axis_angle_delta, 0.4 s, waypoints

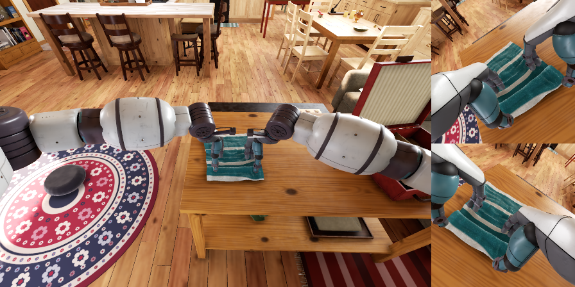R 677 -153 862, -29 8 -95, 95 12 -28, 72, tips 21 12 153, 30 104 155, 5 104 155. L 684 -8 862, -29 -7 -96, -95 15 28, 71, tips 21 -12 153, 30 -104 154, 5 -104 154. Base. Head 0 45. Camera 196 0 1448, 71 0 -71, 0 -100 0

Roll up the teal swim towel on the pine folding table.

right position: -1.6 0.4 -3.2; rotation: -0.07 -0.99 0.14 19.8; gripper: 7.2; thumb: 0.0 0.0 0.0; index: 0.0 0.0 0.0; middle: 0.0 0.0 0.0
left position: -1.9 -0.4 -3.2; rotation: 0.04 -0.99 -0.12 19.8; gripper: 7.1; thumb: 0.0 0.0 0.0; index: 0.0 0.0 0.0; middle: 0.0 0.0 0.0
base: 0.0 0.0 0.0
